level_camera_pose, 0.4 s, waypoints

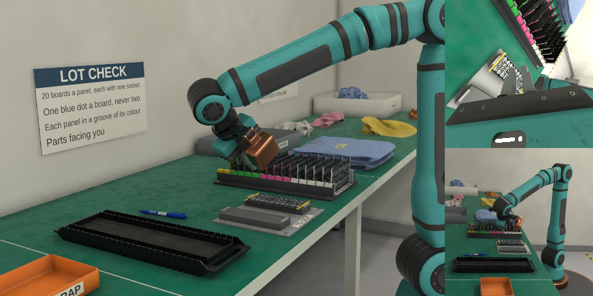R 72 288 1216, 47 74 48, 66 -66 35, 13. Camera 407, -1 20 98, 100 3 0
R518572554547574548566434535013

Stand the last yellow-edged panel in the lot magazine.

R521581534544560567534420549013
